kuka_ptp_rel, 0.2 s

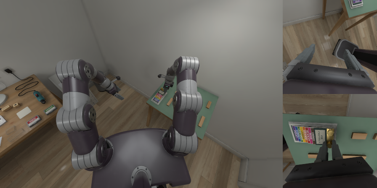R joints 14 50 9 85 0 36 108, 510 -303 59, -1 0 -100, 84 -54 -1, 17. L joints 2 37 14 97 43 40 69, 481 108 112, 2 -43 -90, -96 -26 10, 94. Torso joints 724. Base. Camera 15 -10 769, 56 -7 -83, -13 -99 0

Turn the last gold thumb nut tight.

R: PTP_REL {A1 0.02, A2 0.06, A3 -0.01, A4 -0.11, A5 0.04, A6 0.14, A7 1.13}
R: GRIP(9.9)
